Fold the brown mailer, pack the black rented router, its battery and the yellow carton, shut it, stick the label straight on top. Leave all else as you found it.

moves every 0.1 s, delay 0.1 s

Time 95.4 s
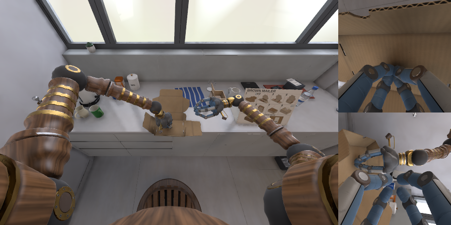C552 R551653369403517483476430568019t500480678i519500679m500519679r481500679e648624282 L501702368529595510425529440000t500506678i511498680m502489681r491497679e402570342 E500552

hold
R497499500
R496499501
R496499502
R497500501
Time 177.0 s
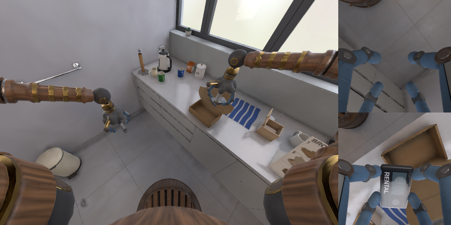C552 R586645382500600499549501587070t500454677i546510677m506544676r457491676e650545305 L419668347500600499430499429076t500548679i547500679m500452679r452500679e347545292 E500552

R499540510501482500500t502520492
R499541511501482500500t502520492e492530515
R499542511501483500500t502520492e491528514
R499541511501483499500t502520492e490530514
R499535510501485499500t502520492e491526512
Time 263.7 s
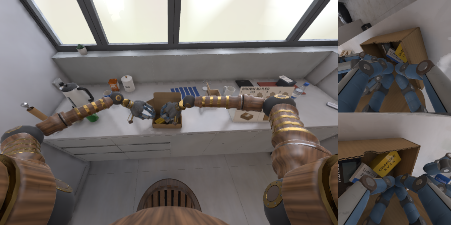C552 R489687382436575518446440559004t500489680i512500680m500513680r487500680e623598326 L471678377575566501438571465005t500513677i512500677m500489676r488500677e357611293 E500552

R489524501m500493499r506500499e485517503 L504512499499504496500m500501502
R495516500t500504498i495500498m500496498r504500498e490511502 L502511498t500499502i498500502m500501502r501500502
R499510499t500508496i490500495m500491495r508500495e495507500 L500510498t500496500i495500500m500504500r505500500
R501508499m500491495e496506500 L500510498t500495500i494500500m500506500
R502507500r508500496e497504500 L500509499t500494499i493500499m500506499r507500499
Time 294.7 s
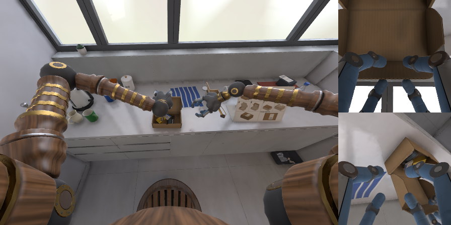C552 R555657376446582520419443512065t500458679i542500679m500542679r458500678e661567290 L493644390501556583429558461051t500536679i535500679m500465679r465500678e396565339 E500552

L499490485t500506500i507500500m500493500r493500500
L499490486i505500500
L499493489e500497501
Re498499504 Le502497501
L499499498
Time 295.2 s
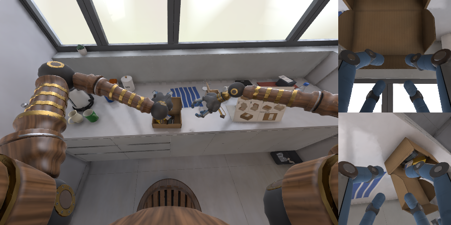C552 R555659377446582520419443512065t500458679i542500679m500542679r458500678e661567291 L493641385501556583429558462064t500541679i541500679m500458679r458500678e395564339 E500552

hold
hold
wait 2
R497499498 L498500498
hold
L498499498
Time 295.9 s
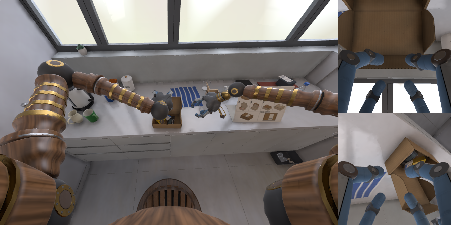C552 R555658376446582520418443512065t500458679i542500679m500542679r458500678e661566291 L492640384501556583429558461064t500542679i542500679m500458679r458500678e395564338 E500552

hold
L499499499
R499499501500499500500t500497500i503500500m500503500r497500500 L500499501498500500500t500501500i501500500m500499500r499500500
R498500508502496500500 L502495505492499500500
R496501514503493500500t500497500i503500500m500503500r497500500 L505491509486499500500t500502500i502500500m500498500r498500500
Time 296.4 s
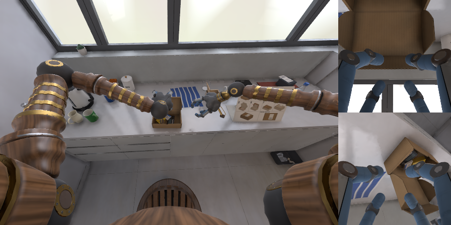C552 R554658378445582520418443509068t500456679i544500679m500544679r456500678e661568292 L493640385500560580429556458065t500542679i542500679m500458679r458500678e395562338 E500552

R496501517503492499500t500497500i504500500m500503500r496500500 L507490511483500500500t500502500i502500500e500481499
R495502517503492499500t500497500m500503500 L507490510482500499500t500503500i503500500m500497500r498500500e501481499
R495501517504493499500t500495500i505500500m500505500r495500500 L506489510482500499500
R495501516504493499500t500497500i503500500m500503500r497500500 L506489510482500500500t500502500i502500500m500497500r498500500
R496501516504492499500t500495500i505500500m500505500r495500500 L506488511483500500500
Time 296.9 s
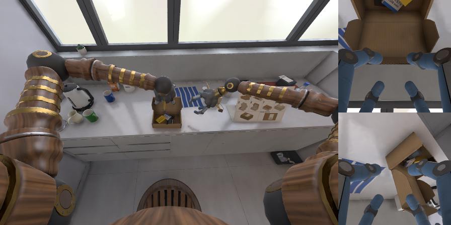C552 R552659388444581516417444493079t500451679i549500679m500549679r451500678e656575298 L497635390500583556429539441071t500545679i545500679m500455679r455500679e396553338 E500552

R496501517504493499500t500497500e489511514 L507490511483500500500t500502500i502500500m500498500r497500500
R496501517503493499500t500495500i506500500m500506500r494500500e487508517 L507491511483500500500i502500500
R496501517503493499500t500497500i503500500m500503500r497500500e487509516 L506490511483500499500t500502500i503500500m500498500r497500500
R495501517504492500500t500494500i506500500m500506500r494500500e486512516 L506491511483500499500
R496501517504492500500t500497500i503500500m500503500r497500500 L506491511483500500500t500502500i503500500m500498500r498500500
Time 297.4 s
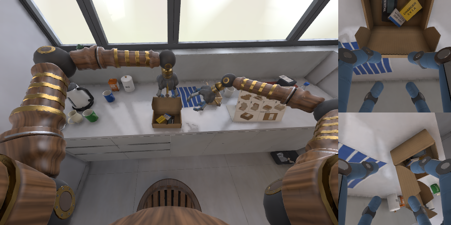C552 R550660397442581512419446477090t500445679i555500679m500555679r445500679e650580305 L501631396500597526429518432076t500548679i548500679m500452679r452500679e403552341 E500552

R496502517503493499500t500494500i506500500m500506500r494500500 L507494512483500500500t500502500i502500500m500498500e528506510
R496501517503493499500t500498500i503500500m500503500r497500500 L507498513484500500500
R494501517504493499500t500494500i506500500m500506500r494500500 L504507514488500500500
R494502516504493499500t500498500i503500500m500503500r497500500 L502516514493500500500
R494502517504493499500t500494500i506500500m500506500r494500500 L500520513
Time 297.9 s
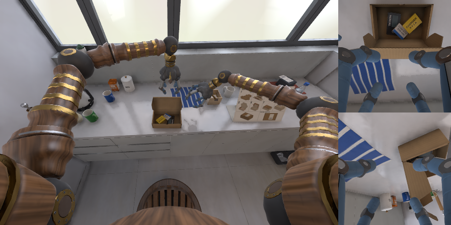C552 R548662407442581509423448462104t500438679i562500679m500561679r438500679e643585313 L505633403500600499429500430080t500550679i550500679m500450679r451500679e417558345 E500552

R493503517504492499500t500498500i503500500m500503500r497500500e480506518 L499519509
R492504516504492499500t500493500i507500500m500507500r493500500 L498515498
R491503517504493499500t500497500i503500500m500503500r497500500 L498509488e498502500
R489504517503493499500t500493500i507500500m500507500r493500500 L499506483502500500500e495500499
R488505517503493499500t500498500i503500500m500503500r497500500 L499504482
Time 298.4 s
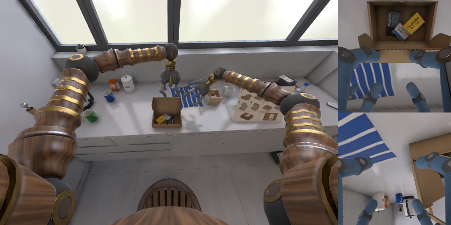C552 R544664417441581505429452448116t500432679i568500679m500568679r432500679e632588322 L505640401500600500429500429080t500550679i550500679m500450679r451500679e416561345 E500552

R488507518504493499500t500494500i507500500m500507500r493500500 L499505482502500500500
R487507519504493499500t500498500i503500500m500503500r497500500 L499505483502500500500
R484508517504493499500t500494500i506500500m500507500r494500500e466505522 L499505483502500500500
R481508517504493499500t500497500i502500500m500503500r498500500 L499505482
R476510515504493499500t500493500i506500500m500506500r494500500 L499506482501500499500
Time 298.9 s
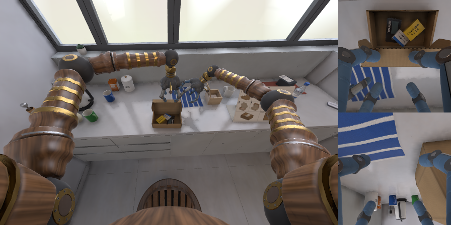C552 R537669428442581501438456435131t500425679i575500679m500575679r425500679e617591331 L505644392500600504429503430080t500549679i550500679m500450679r451500679e411561344 E500552

R470513512503493499500t500497500i503500500m500502500r497500500 L499507483502500499500
R463515507503496499500t500496500i505500500m500505500r495500500e461508516 L499507484502499500500
R458516500502498499500t500498500e466507512 L499509484502500500500t500501501
R458516495e470509509 L499510485
R458515492e473510506 L499510485501500500500
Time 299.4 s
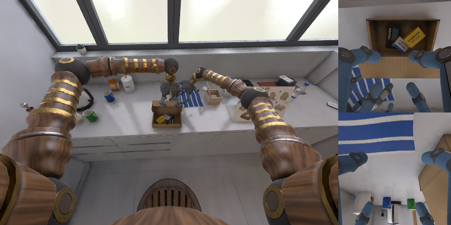C552 R517678431442582499443459429140t500420679i579500679m500580679r420500679e600595338 L505648384500600508429506430080t500550679i550500679m500450679r451500678e408563343 E500552

R459514492e473510505 L499509485502500500500
R460514492e472510505 L499510486502500500500t500500499
R464515491e475511503 L499507492r499500501
R470514491e479509502
R476512492e481508502 Lr498500501
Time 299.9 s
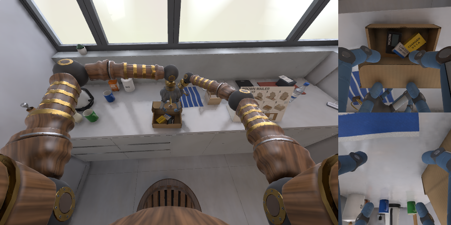C552 R497687427443582499443459429141t500420679i580500679m500580679r420500679e589600340 L505652380500599511429508430080t500550679i550500679m501450678r452500678e406564342 E500552

R478511492e483508500 L500502499
R480512491e483509501 Lr497500501
R481511492e483508500 Lm499499501
R489506495e488505500
hold
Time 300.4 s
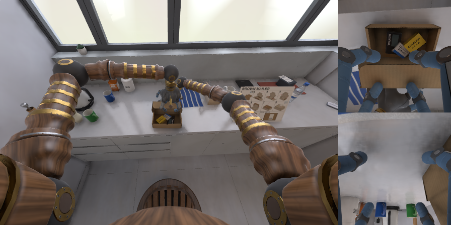C552 R487693423443582499442459429141t500420679i580500679m500580679r420500679e583603340 L505652379500599511429508430080t500550678i550500679m500450679r451500678e406564342 E500552

hold
Lr497500502
hold
Lr497500502
hold
R501498499 Lr496500501
hold
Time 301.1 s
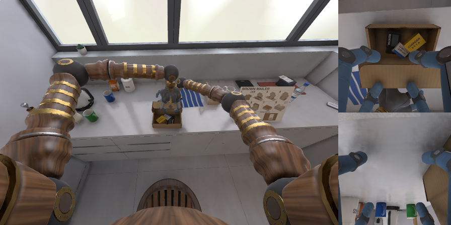C552 R487692424443582500442459429141t500420679i580500679m500580679r420500679e583603341 L505651379500599511429508430080t500550678i550500679m500450679r451500679e406564342 E500552

hold
hold
R508493502496503497500t500502500i498500500m500497500r502500500 L498491504499500499500r496500501e498496499
R517487504492507494500t500506500i493500500m500493500r508500500 L497479509499500497500m500498501e495492498
R520484505490508493500t500503500i498500500m500498500r503500500 L497472510499500496500m501500500r497501501e495493498
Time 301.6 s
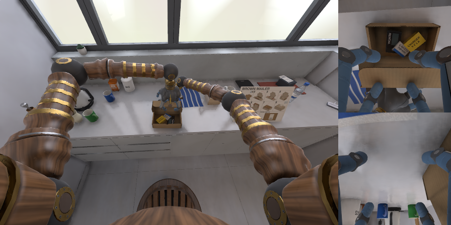C552 R491690425446584498437458435137t500422679i578500679m500578679r422500679e583599341 L504647381502599511429509430081t500550678i550500679m499450679r447499680e405562341 E500552

R520485504489508492500t500504500i495500500m500495500r505500500 L496472509499500496500e493493497
R521484503489508492500t500504500i496500500m500496500r503500500 L489472509499500495500r502501499
R523485502490507492500t500505500i492500500m500491500r509500500 L480474508499501492500r503500499
R524485500490507492500t500501500i498500500m500498500r502500500 L465483504499501489500r503500499
R525485499489507492500t500505500i495500500m500495500r505500500e480488504 L451494499498501486500e440521468
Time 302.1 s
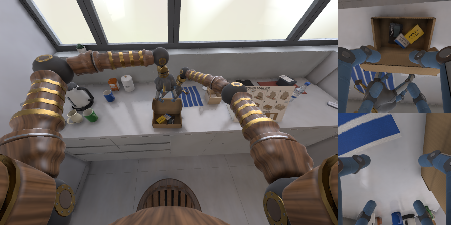C552 R505681426458590487421457456123t500428679i571500679m500571679r430500679e579591344 L493633386517598508431518430081t500550678i550500679m500450679r449500679e390560335 E500552

R528486497489508493500i496500500m500496500r503500500e482490505 L444499497498500485500e437527460
R529486495490508493500t500505500i495500500m500495500r505500500e487491504 L444501497498500484500r501500500e441533457
R532487494490507492500t500505500i495500500m500495500r505500500 L447507497498501483500e450541454
R533486494489507492500t500506499i492500499m500492499r508500499 L451515499498501483500e460549454
R532486494489508492500t500515497i480500496m500480496r520500496 L459527500498501483500e473556458
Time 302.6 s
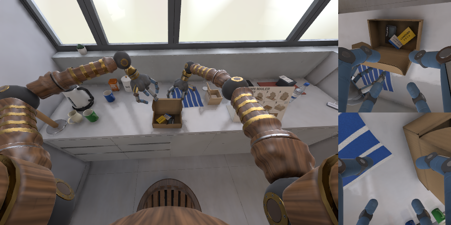C552 R521675425467591476411461475110t500435679i564500679m500564679r436500679e579585346 L467637385544589505438535430081t500550678i550500679m500450679r450500679e360580310 E500552

R530488491489507492500t500503500i497500500m500497500r503500500 L467537501498501482500e485559463
R526490484489507493500t500500501i500500501m500500501r500500501 L476545501498501482500e495560468
R521490476490507493500t500504500i495500500m500495500r505500500 L481549501498501483500e505559474
R516492469490507493500t500502501i498500501m500499501r501500501 L485551501498501484500e512557478
R510493467491507494500t500505499i494500499m500494499r506500499 L488551501499500485500e518552483
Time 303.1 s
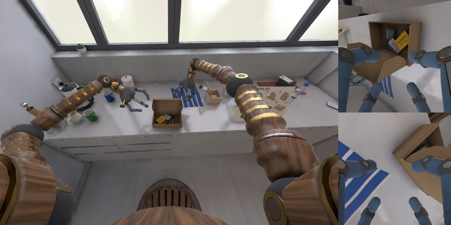C552 R534670415475589463404471496090t500444678i553500678m500553678r447500678e586581345 L454661386572569501451552430081t500550678i550500679m500450679r450500679e357612291 E500552

R498496472497505498500t500513497i482500495m500482495r518500495 L493550501499500487500e521543490
R488497480503502502500t500501501i502500501m500501501r498500501 L500546501499500491500e522534497
R490498488 L510541500500500495500e521525503
Rt500493502 L518535499
R500500499500500501500 L519529499
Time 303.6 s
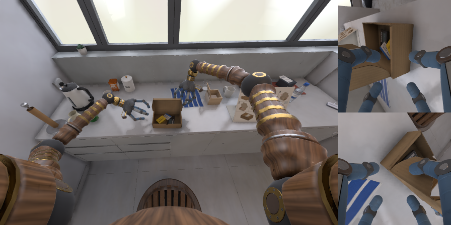C552 R531669407474589464404472501089t500445679i555500679m500554679r445500679e598578343 L458687387583556499459558430081t500550678i550500679m500450679r450500679e368630288 E500552

Rm500502500 L519522499
R498499496502500502500 L517513499
R495499493504500503500 L513505499
R494499491505500503500 L508504498
R494499491505500504500 L504506498
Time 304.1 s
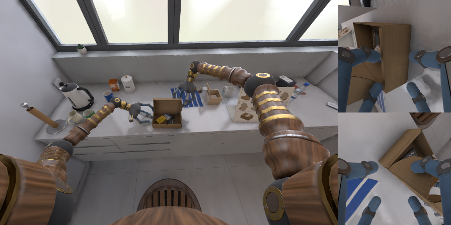C552 R528669405471590468405469499091t500445679i555499679m500555679r445500679e603578341 L464693387582557500459558430080t500550678i550500679m500450679r450500679e372635289 E500552

R496500491506500504500
R499501491507500504500 Lm499500500
R500502490507500505500i500501499
R501502489507499505500 Li499501500
R501502489507499505500m501501500
